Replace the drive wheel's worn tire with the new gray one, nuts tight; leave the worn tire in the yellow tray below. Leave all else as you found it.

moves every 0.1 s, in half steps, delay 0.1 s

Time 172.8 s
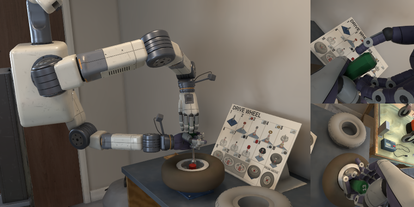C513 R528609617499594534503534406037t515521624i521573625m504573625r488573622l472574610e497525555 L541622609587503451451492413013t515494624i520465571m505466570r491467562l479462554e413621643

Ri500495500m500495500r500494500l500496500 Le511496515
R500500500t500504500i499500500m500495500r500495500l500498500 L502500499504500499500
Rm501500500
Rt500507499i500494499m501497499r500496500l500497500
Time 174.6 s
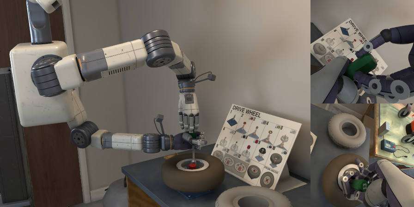C513 R528609616499594533503533406026t516528624i521569626m504569626r488562622l473564610e497525555 L542622609587504451451495413011t515493624i520469583m505467582r491470579l482467571e414621645

Rt500520494i499486497m501491497
R500498502502496500500t500522493i499484496m500490497 L498502500
R500498502502494500500 L495504503
R501500502502482499500t500521493i499485496 L491506502500512500500
R503498503502462499500t501519494 L491506496500532500500e497502559
R503498503502434500500i500486496m501491497e505508474 L488504489500546500500e505496586
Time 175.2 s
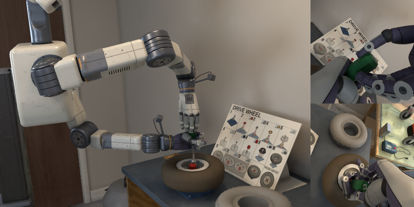C513 R528609617496594534512534407025t515528624i521569626m503569626r488562622l473564610e497525554 L540623609584504446446495416011t515493624i520469583m505467582r491470579l482467571e413621650

R505500503500406500500t500518494i500487496 L486500488500554500500e509492585
R505500503500388500500i500487497 L485500486500556502500e512484582
R503498503502382500500i499488497m501492497 L485500488500556500500e524474585
R501498504502380500500t501520494i499488497 L486498490500544500500e527472571
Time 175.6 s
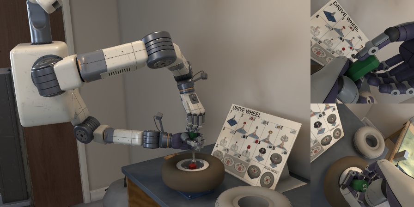C513 R528609617476594524566534433026t515528624i522568625m503568626r488562622l473564610e498525548 L537623605559504420420494440011t515493624i520469583m505467582r491470579l482467571e416618667

R500498506502380500500 L492500498e516484541
R500498506500380500500 L498500501500508500500
R499500506500380500500
R497500505500380500500
